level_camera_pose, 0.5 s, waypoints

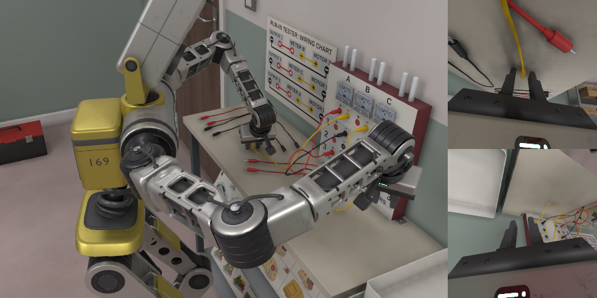R 321 564 720, 24 88 40, -86 0 50, 23. L 88 782 1303, -12 82 56, -98 0 -20, 26. Base. Camera 798, -1 52 85, 100 1 0
R580641430524588540414500550023 L522696576488582556402500480026 B500500500

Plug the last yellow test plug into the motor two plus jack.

L522696576488582556402500480000
